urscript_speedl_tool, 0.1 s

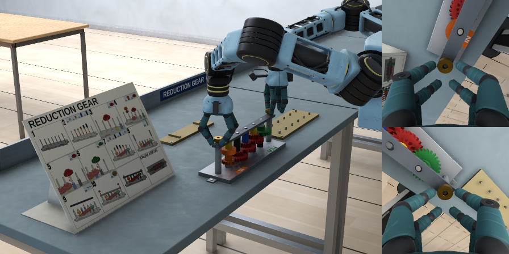R 274 605 1875, 0 100 0, -11 0 99, 31, tips 18 -24 131, 19 24 131, -19 14 128, -19 -14 128. L 73 605 1594, 0 100 0, 98 0 -19, 32, tips 19 25 131, 19 -23 131, -19 -14 129, -19 14 129. Base. Camera 733, 0 34 94, 100 0 0

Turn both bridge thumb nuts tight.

speedl(in_tool([0.001, 0.043, -0.002, 0.00, 0.00, -2.19]), a=5) # right
rq_move(181) # right
set_thumb([0.000, 0.000, 0.000]) # right
set_index([0.000, -0.012, -0.001]) # right
set_middle([0.000, 0.000, 0.000]) # right
set_ring([0.000, 0.000, 0.000]) # right
speedl(in_tool([0.002, 0.041, 0.000, -0.03, 0.00, -2.14]), a=5) # left
rq_move(181) # left
set_thumb([0.000, 0.000, 0.000]) # left
set_index([0.000, 0.017, 0.000]) # left
set_middle([0.000, 0.000, 0.000]) # left
set_ring([0.000, 0.000, 0.000]) # left
set_base([0.000, 0.000, 0.00])
